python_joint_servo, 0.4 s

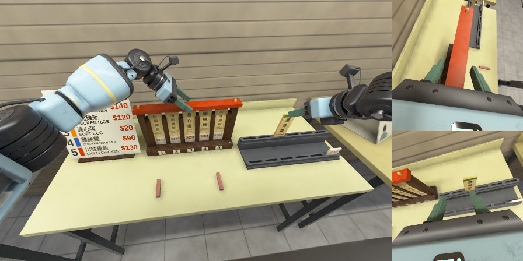R joints 120 82 -93 123 -118 61 48, 520 -396 1066, 70 0 -72, 1 -100 0, 56. L joints 108 9 -79 47 -63 69 -58, 646 -32 1047, 1 -71 -71, -100 0 0, 62. Torso joints 447. Base. Head -7 44. Camera 171 -9 1365, 71 -8 -69, -11 -99 0
right.servo_j([2.092, 1.433, -1.619, 2.154, -2.054, 1.073, 0.839])
right.gripper.move(0.056)
left.servo_j([1.890, 0.163, -1.371, 0.828, -1.100, 1.201, -1.010])
left.gripper.move(0.062)
torso.move(0.447)
base.move(0.000, 0.000, 0.000)
head.move(-0.114, 0.768)

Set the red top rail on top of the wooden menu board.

left.servo_j([1.896, 0.169, -1.368, 0.831, -1.098, 1.209, -1.008])
